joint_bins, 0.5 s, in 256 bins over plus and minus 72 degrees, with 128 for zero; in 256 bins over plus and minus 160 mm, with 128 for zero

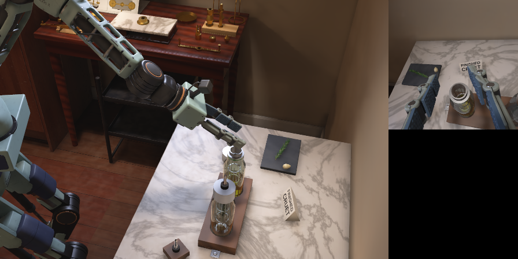R joints -1 31 -30 98 88 27 89, 712 -197 1103, 78 -3 -63, -3 -100 1, 54. Torso joints 378. Base. Camera 518 -1049 1869, 8 75 -66, 100 -10 1

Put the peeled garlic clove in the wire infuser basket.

128 128 128 128 128 128 128 100 128 205 158 128
